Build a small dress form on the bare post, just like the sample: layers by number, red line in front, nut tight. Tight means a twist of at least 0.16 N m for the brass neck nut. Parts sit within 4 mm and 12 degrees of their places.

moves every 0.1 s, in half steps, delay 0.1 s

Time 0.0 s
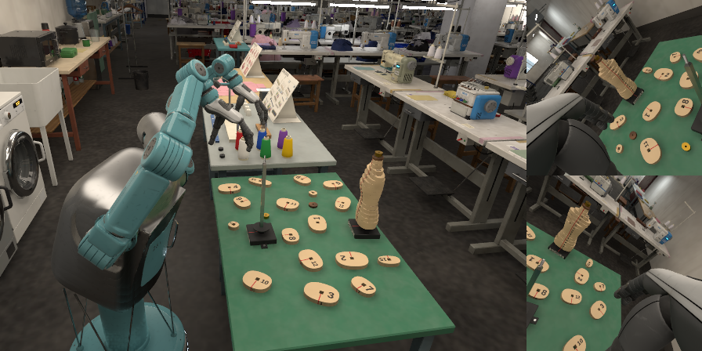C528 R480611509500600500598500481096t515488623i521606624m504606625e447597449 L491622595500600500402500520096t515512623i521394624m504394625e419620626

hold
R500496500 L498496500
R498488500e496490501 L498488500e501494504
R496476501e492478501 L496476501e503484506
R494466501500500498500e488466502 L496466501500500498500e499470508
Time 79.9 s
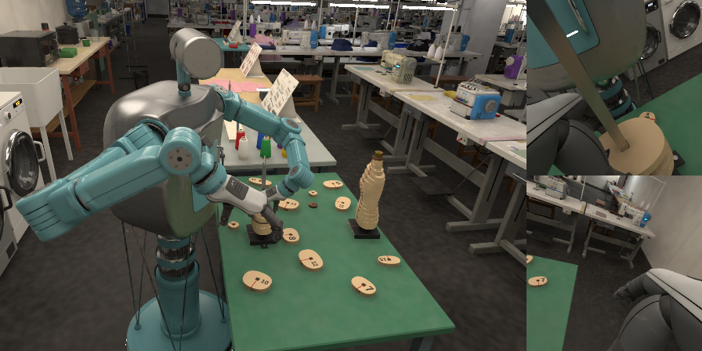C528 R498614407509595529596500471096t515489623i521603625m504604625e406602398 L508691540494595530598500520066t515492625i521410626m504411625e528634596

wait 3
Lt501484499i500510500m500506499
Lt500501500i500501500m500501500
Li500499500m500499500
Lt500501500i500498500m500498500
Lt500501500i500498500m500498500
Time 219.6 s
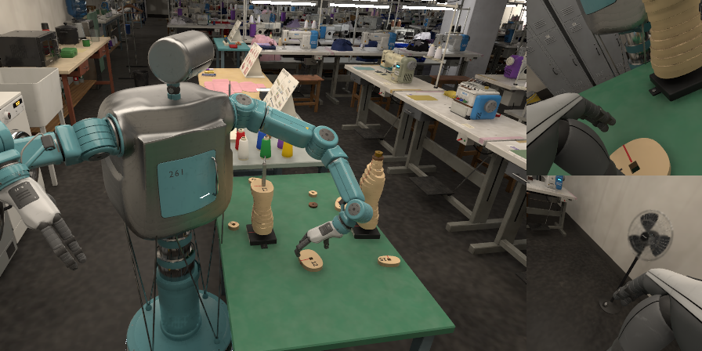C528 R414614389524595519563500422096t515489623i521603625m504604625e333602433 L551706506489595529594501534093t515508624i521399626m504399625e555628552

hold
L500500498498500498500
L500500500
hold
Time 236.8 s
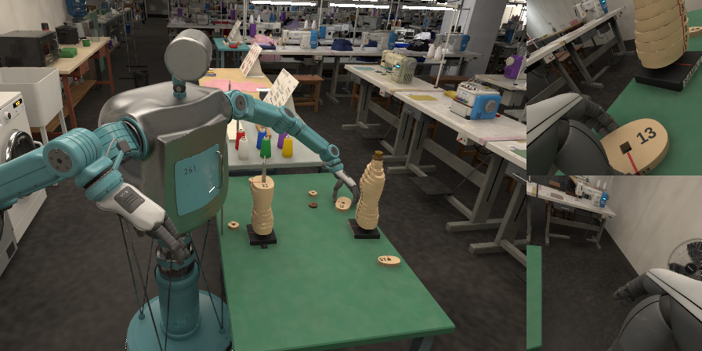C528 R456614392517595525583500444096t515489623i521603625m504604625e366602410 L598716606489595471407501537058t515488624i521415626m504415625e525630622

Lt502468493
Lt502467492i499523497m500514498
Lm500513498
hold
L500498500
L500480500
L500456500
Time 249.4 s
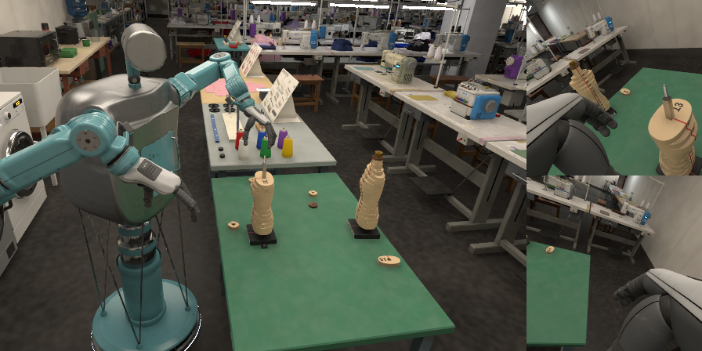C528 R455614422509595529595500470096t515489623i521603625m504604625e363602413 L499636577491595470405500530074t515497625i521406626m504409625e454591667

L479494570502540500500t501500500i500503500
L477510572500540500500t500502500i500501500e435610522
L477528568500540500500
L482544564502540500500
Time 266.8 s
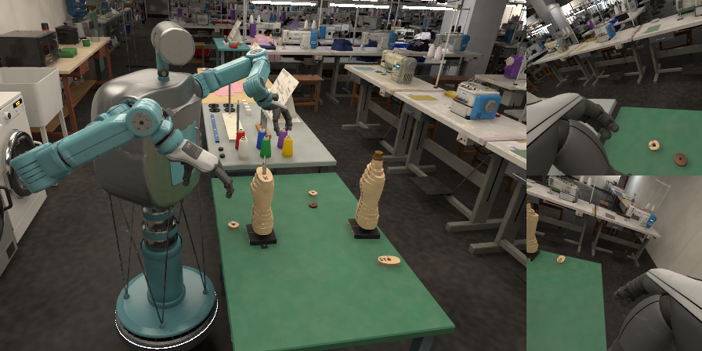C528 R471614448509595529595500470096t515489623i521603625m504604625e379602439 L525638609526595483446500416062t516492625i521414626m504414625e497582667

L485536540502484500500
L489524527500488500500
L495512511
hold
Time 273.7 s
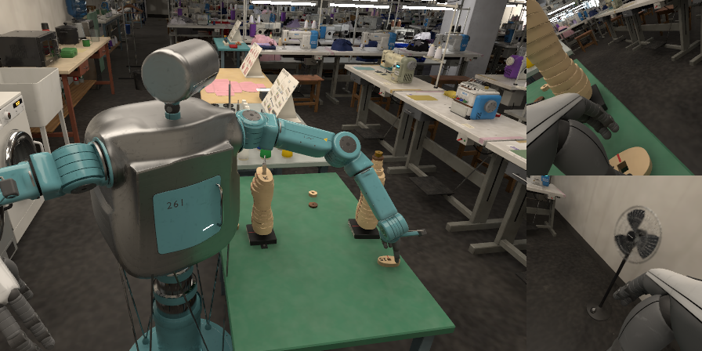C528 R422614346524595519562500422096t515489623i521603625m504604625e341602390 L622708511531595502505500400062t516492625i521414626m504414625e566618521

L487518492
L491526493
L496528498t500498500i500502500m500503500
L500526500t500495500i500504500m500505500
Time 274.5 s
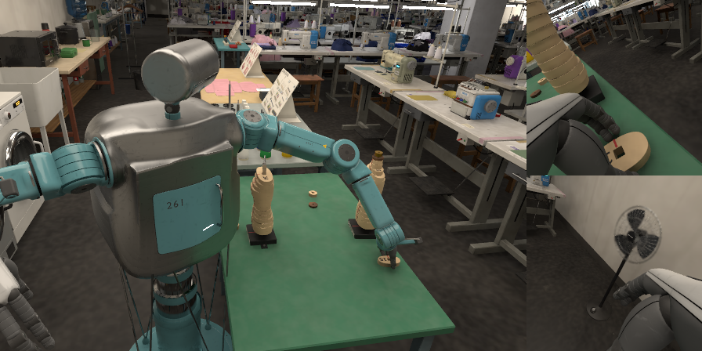C528 R422614346524595519562500422096t515489623i521603625m504604625e341602390 L620715510531595502505500400052t516486625i521420626m505419625e565623517

Lt501477496i500514498m500509499
Lt502470492i500520496m500513498
Lt502473492i499520495m500511498
Lt502472491i499522494m500513497
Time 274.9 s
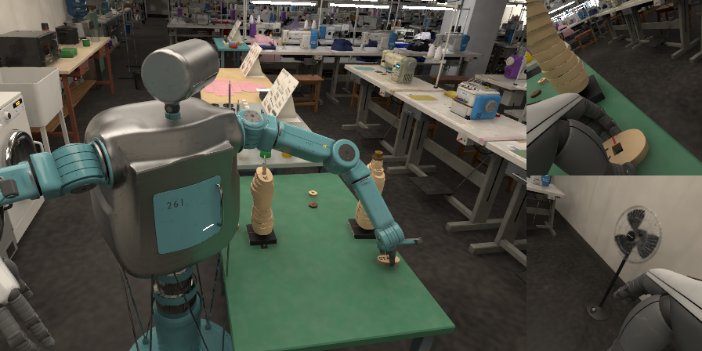C528 R422614346524595519562500422096t515489623i521603625m504604625e341602390 L620716510531595502505500400037t516477624i521425625m505425625e565623517

Lm500513497
Lt503471491i500521495
hold
hold
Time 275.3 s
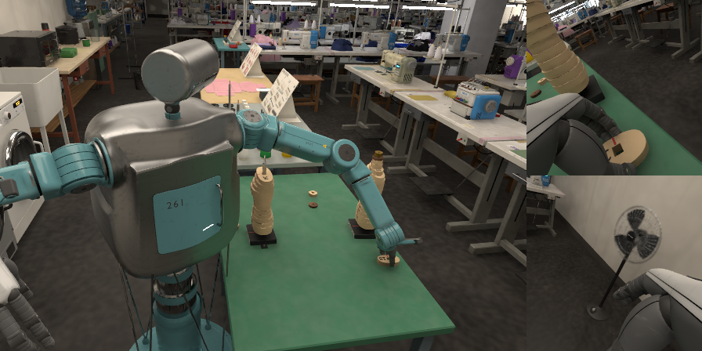C528 R422614346524595519562500422096t515489623i521603625m504604625e341602390 L620715510531595502505500400036t515478624i522427625m505426625e565623517

hold
L500478500
L500456500500504500500
L500446500500514500500
L498450500500526500500
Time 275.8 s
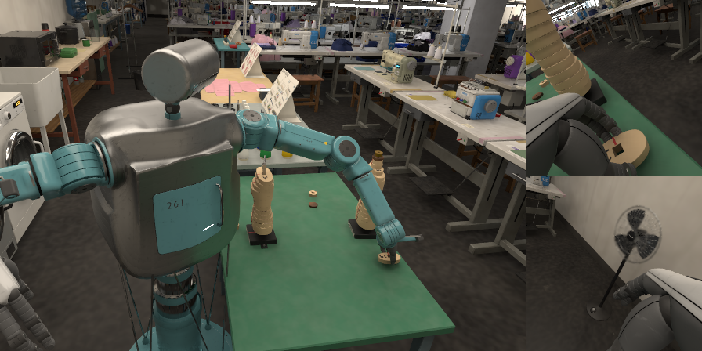C528 R422614346524595519562500422096t515489623i521603625m504604625e341602390 L620710509531595501503500400036t516478624i522427625m505426625e566617522

L496456498500534500500
L496458498500538500500
L495458493500540500500
L491458491500540500500
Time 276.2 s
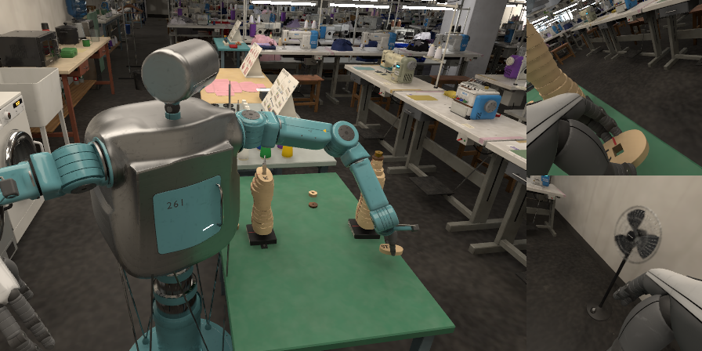C528 R422614346524595519562500422096t515489623i521603625m504604625e341602390 L619700509530595493478500402036t516478624i522427625m505426625e565611534

L489460491500538500500
L489462489500538500500
L488464486500540502500
L486464486500540502500
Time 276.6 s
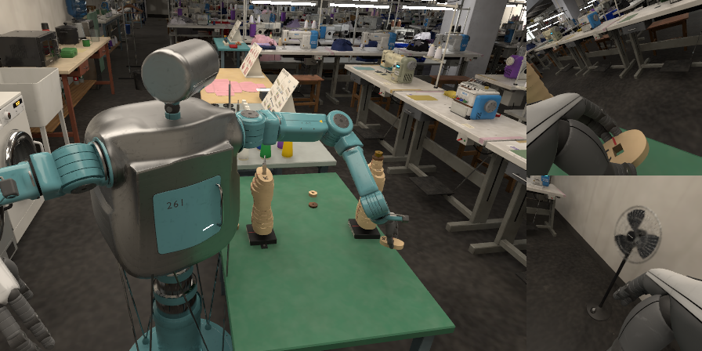C528 R422614346524595519562500422096t515489623i521603625m504604625e341602390 L617692506527595485452501413036t516478624i522427625m505426625e562607545

L484464486498538500500
L484466486498538500500
L482466484500540500500
L480466481500540500500
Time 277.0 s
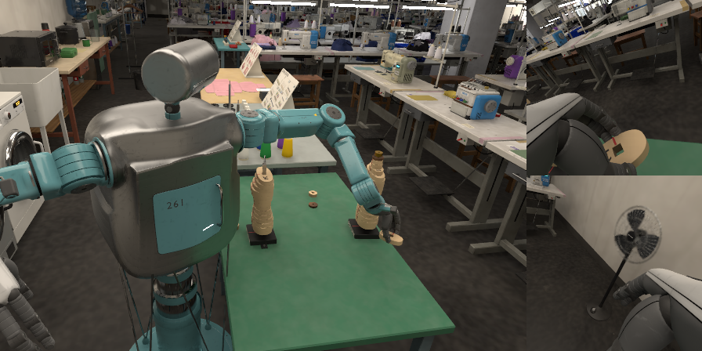C528 R422614346524595519562500422096t515489623i521603625m504604625e341602390 L613684503522595478429500430036t516478624i522427625m505426625e556605555

L478468481500538500500
L478470483500538500500
L478472483500540500500
L476472481498540502500
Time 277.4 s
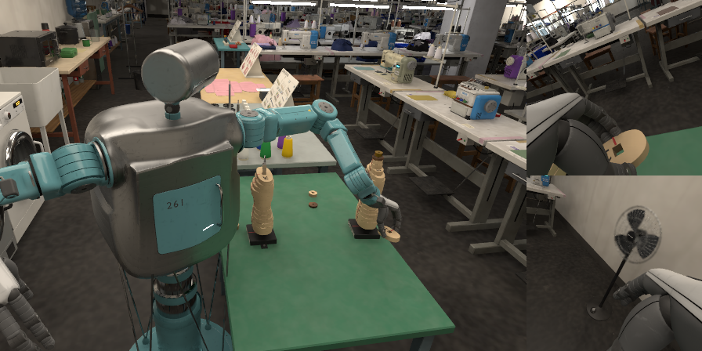C528 R422614346524595519562500422096t515489623i521603625m504604625e341602390 L609678499515595474412501452036t516478624i522427625m505426625e551604562

L474474481498538502500
L474474481500538500500
L472476480500540500500
L472476480500540500500e477500525
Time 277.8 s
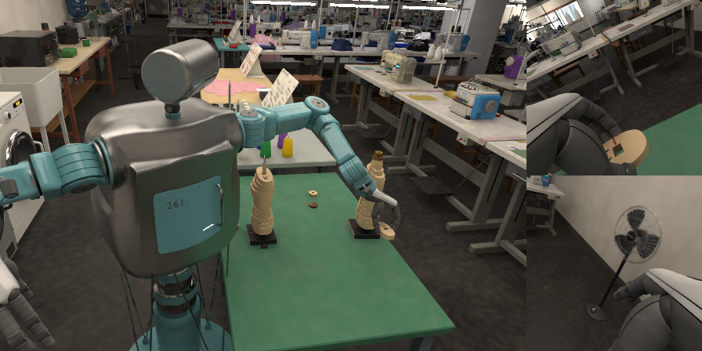C528 R422614346524595519562500422096t515489623i521603625m504604625e341602390 L603672495507595470402500479036t516478624i522427625m505426625e546603568

L472478480500538502500e477502523
L470478480498538502500t504470490
L470478480498540500500
L470480480500540500500
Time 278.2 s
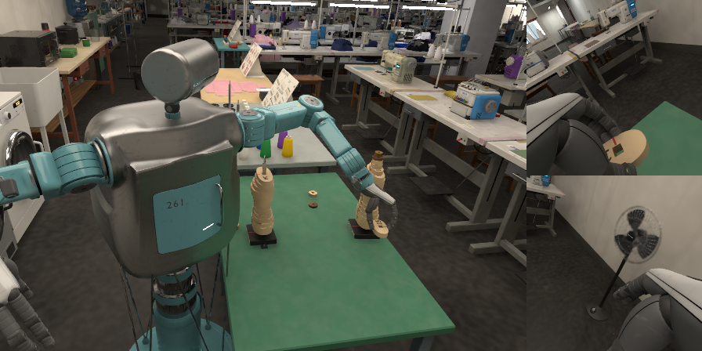C528 R422614346524595519562500422096t515489623i521603625m504604625e341602390 L596667490498595469400500507036t516478624i522427625m505426625e542603572

L469480478500540500500
L469480478500540500500
L468480480500538502500
L468482480500538502500
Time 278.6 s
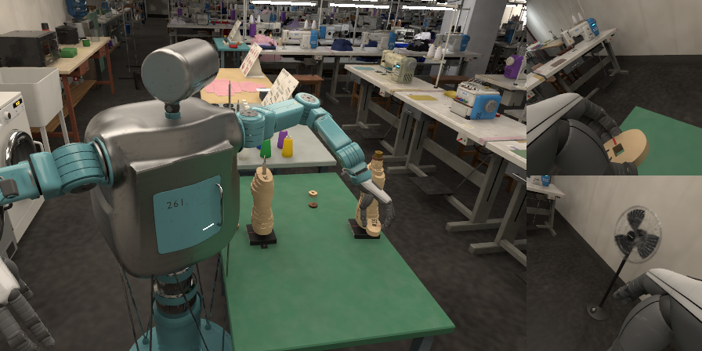C528 R422614346524595519562500422096t515489623i521603625m504604625e341602391 L589663486489595471407500536036t517478624i522427625m505426625e540601573

L468484480500540500500
L469482478500540500500e500504502
L467482478500540500500e504504497
L467484478500540502500e507504495
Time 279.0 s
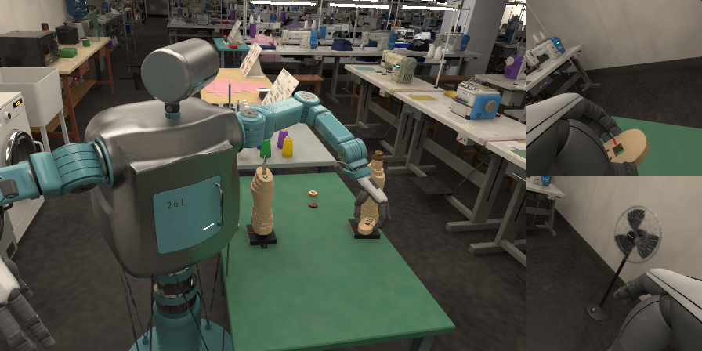C528 R422614346524595519562500422096t515489623i521603625m504604625e341602391 L582659482482595476420500560036t517478624i522427625m505426625e540601573

L466484480500540502500e509500493
L466486480500540500500
L467482478498540500500
L467484478500540500500
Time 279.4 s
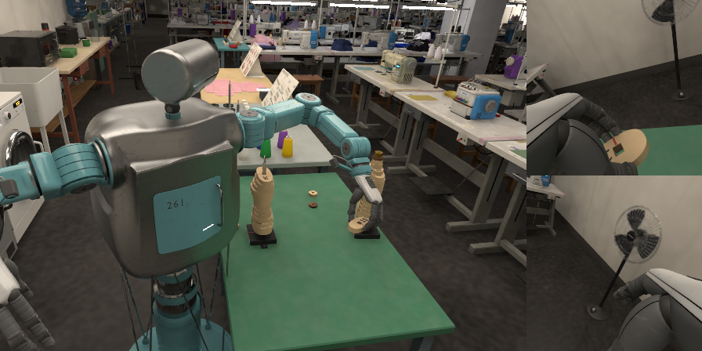C528 R422614346524595519562500422096t515489623i521603625m504604625e341602390 L575656478476595482440500580036t517478624i522427625m505426625e543601571

L467484478500538500500t501470490
L467486478500538502500
L467486478500540502500
L465484475500540500500
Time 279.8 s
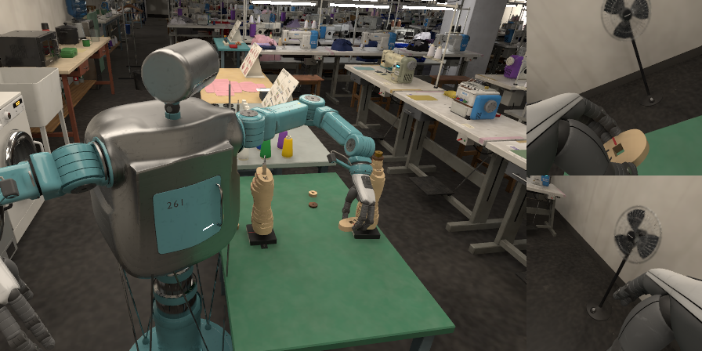C528 R422614346524595519562500422096t515489623i521603625m504604625e341602390 L568653473471595489465500594036t516478624i522427625m505426625e547602567

L465484475500540500500
L467484476500538500500
L467484476500538500500
L467484476500538500500
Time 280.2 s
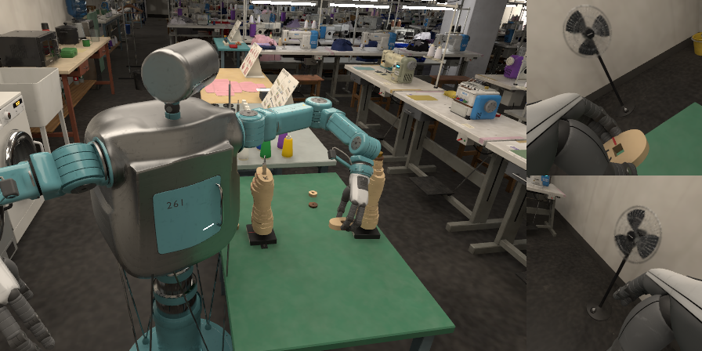C528 R422614346524595519562500422096t515489623i521603625m504604625e341602390 L560650469470595498493500600036t516478624i522427625m505426625e552602561

L467484476500540502500
L467484476500540502500
L467484476500538500500
L467484476500538500500
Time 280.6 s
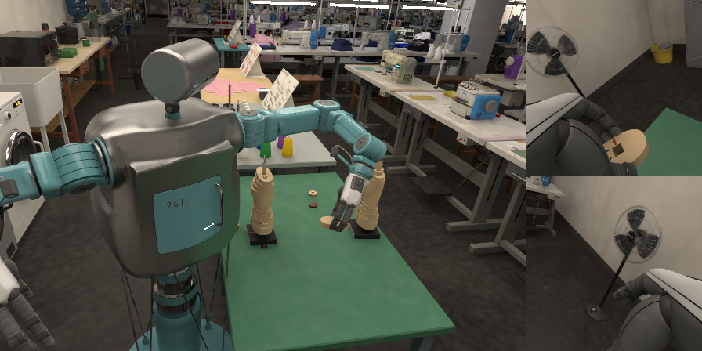C528 R422614346524595519562500422096t515489623i521603625m504604625e341602390 L553646464470595507522500598036t516478624i522427625m505426625e558601552

L467482476500540500500
L467482474500540500500
L469482474500538500500e523488442
L469482474500538500500
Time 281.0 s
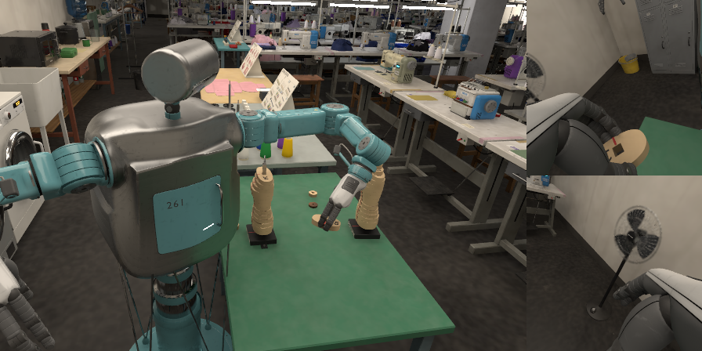C528 R422614346524595519562500422096t515489623i521603625m504604625e341602390 L547643459473595515548500588036t516478624i522427625m505426625e564600541

L469480474500538502500
L469480472500540502500
L471480472500540500500
L471480472500538500500
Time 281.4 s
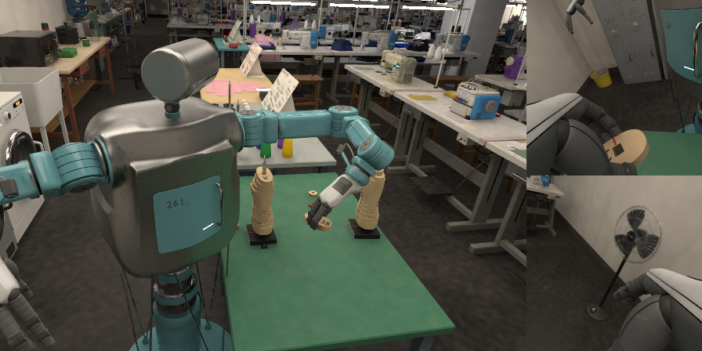C528 R422614346524595519562500422096t515489623i521603625m504604625e341602391 L540639454478595522571500570036t516478624i522427625m505426625e567598527

L471478472500538500500
L471478472500540500500
L473478470500540500500e501484430
L473478470500538500500e497482431
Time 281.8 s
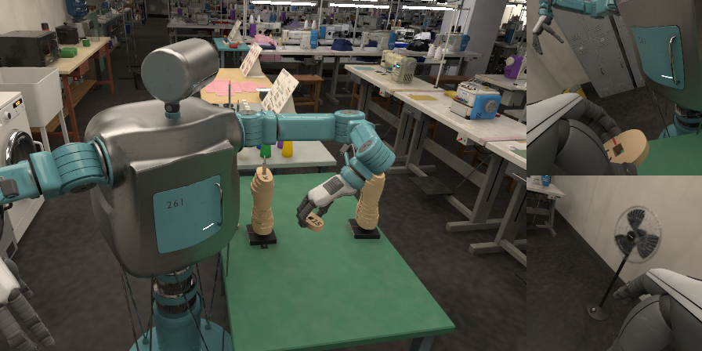C528 R422614346524595519562500422096t515489623i521603625m504604625e341602390 L535634448485595527588500547036t516478624i522427625m505426625e568596512

L473476472500538500500e493484431
L475476473500536500500
L479478473500526500500
L481480475500516500500
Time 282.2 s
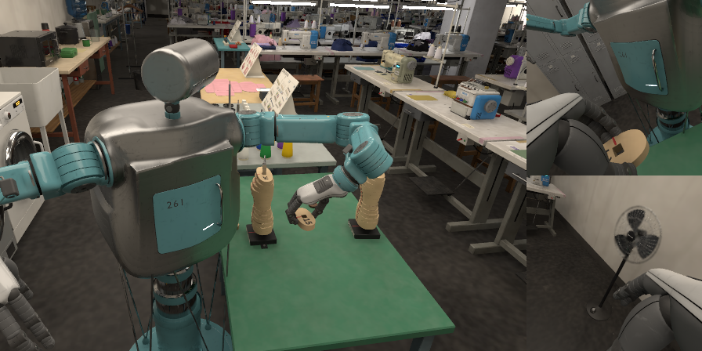C528 R422614346524595519562500422096t515489623i521603625m504604625e341602391 L530629443493595530597500523036t516478624i522427625m505426625e566594498

L488486484
hold
hold
hold
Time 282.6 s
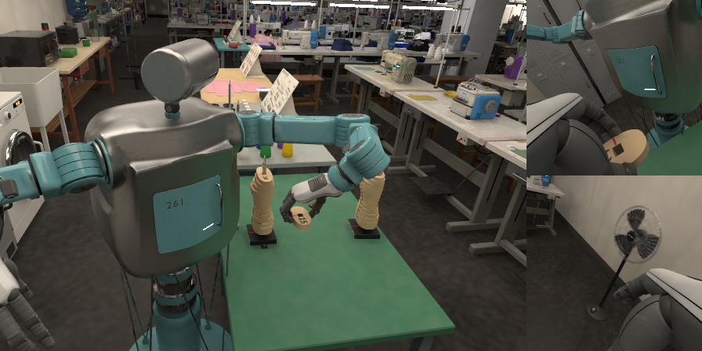C528 R422614346524595519562500422096t515489623i521603625m504604625e341602391 L528627440494595530598500518036t516478624i522427625m505426625e565593495

B498501500
B491505500
B482510500
B473515500
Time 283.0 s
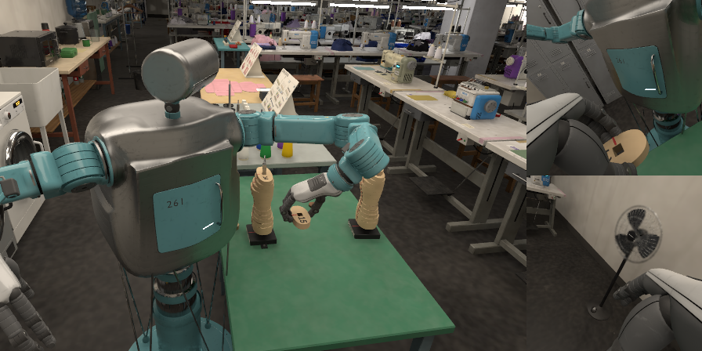C528 R421615350524595520562500422096t515489623i521603625m504604625e340602395 L527627444494595531598500519036t516478624i522427625m505426625e565593499

B464519500
B457523500
B451526500
B446529501
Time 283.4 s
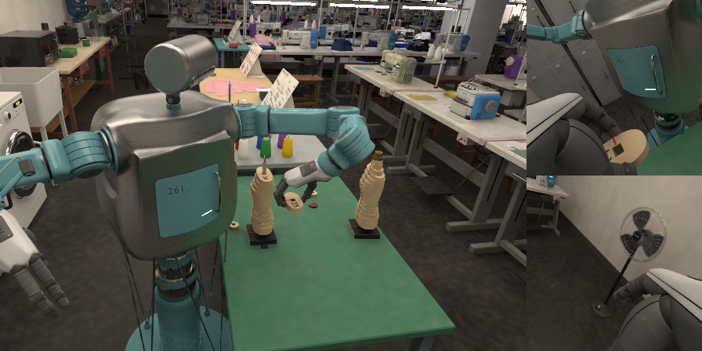C528 R417614370524595519562500422096t515489623i521603625m504604625e336602415 L523627464494595530598500519036t516478624i522427625m505426625e561593520

B443531501
B441531500
B441531500
B443531500
